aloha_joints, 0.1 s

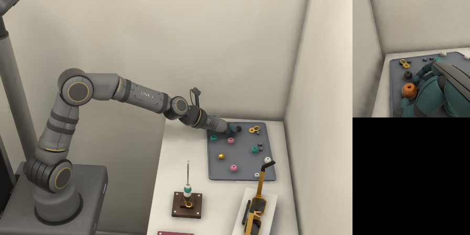R joints -62 25 -39 102 -36 6 116, 574 265 830, 37 60 -71, 85 -53 0, 23, tips 14 14 91, 13 64 92, 6 36 62. Torso joints 342. Base. Camera 489 -868 1824, -6 76 -65, 100 7 0
[-1.087, 0.442, -0.677, 1.787, -0.631, 0.096, 2.025, 0.29, 0.014, 0.014, 0.091, 0.013, 0.064, 0.092, 0.006, 0.036, 0.062, 0.342, 0.000, 0.000, 0.000]

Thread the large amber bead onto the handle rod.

[-1.087, 0.442, -0.678, 1.787, -0.631, 0.096, 2.025, 0.15, 0.015, 0.024, 0.091, 0.014, 0.059, 0.092, 0.006, 0.037, 0.061, 0.342, 0.000, 0.000, -0.001]
